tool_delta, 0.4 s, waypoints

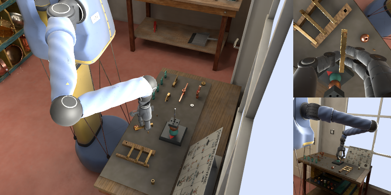R -44 1257 998, -2 100 4, -33 -4 94, 6, tips 0 -14 176, 15 15 177, -15 15 177. Base. Camera 1413, -2 72 70, 100 3 0

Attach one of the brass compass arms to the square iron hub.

R411514464499498556494t500522489i500483493m500484493 B500500500
